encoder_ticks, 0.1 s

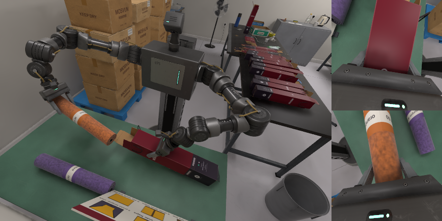R joints 119 53 -115 86 -72 35 -135, 561 -378 215, 8 41 -91, 99 -13 2, 68. L joints 93 41 -100 109 -42 11 -104, 520 101 107, 5 -65 -75, -100 -8 0, 85. Torso joints 664. Base. Camera 934 274 786, -70 -22 -68, -37 92 9
3405,2649,745,3023,1231,2450,506,68,3104,2512,907,3288,1573,2172,864,85,664,0,0,2048

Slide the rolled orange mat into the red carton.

3433,2605,674,3015,1245,2510,421,58,3105,2513,907,3289,1573,2171,864,75,665,0,0,2048
